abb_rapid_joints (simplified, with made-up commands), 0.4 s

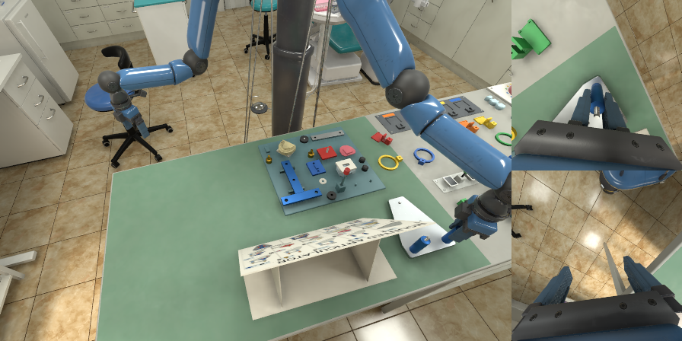R joints 24 15 88 0 -103 -24, 492 -397 66, 0 0 -100, 0 100 0, 94. L joints 66 46 37 0 -83 -151, 325 760 70, 0 0 -100, 100 9 0, 25. Torso joints 770. Base. Camera 870 462 761, -51 -36 -79, -53 85 -4
T_ROB_R: MoveAbsJ [23.7,15.4,87.6,0.0,-103.1,-23.7], v10, fine, tool0;
T_ROB_R: g_MoveTo 94.0;
T_ROB_L: MoveAbsJ [65.8,46.1,36.9,0.0,-83.1,-150.7], v10, fine, tool0;
T_ROB_L: g_MoveTo 24.5;
Set_torso [769.8];
Set_base [0.0,0.0,0.0];

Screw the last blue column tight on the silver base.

T_ROB_L: MoveAbsJ [65.8,46.0,37.3,0.0,-83.3,-151.2], v10, fine, tool0;
T_ROB_L: g_MoveTo 39.4;
Set_base [0.1,-0.1,0.0];
